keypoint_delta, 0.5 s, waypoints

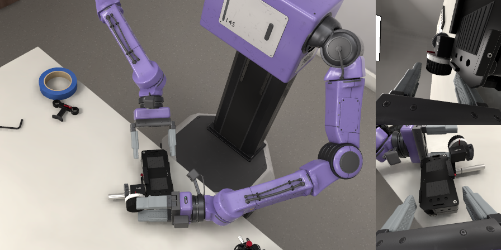R 57 1024 667, 15 53 -83, -98 0 -18, 90. L 34 1019 494, -99 11 -5, 11 99 3, 64. Camera 1840, 12 79 60, 99 -14 0

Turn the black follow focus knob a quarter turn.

R497472520 L516444477537554532494566520
